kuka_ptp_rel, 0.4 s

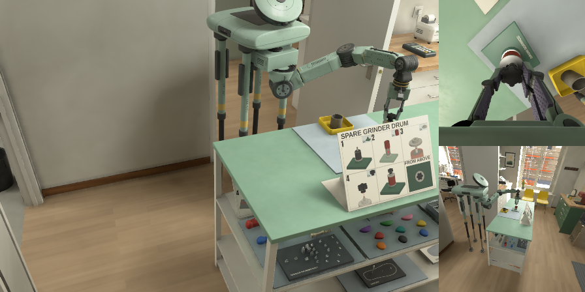R joints -63 117 86 74 -116 -101 -144, 750 210 1042, 0 0 -100, -77 -63 0, 38. Torso joints 618. Base. Camera 1624 -1267 1891, -70 45 -55, 54 84 0

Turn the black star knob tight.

PTP_REL {A1 0.40, A2 -1.95, A3 -2.22, A4 -0.17, A5 2.41, A6 -1.79, A7 21.79}
GRIP(27.0)
SET_torso({t1 1.5})
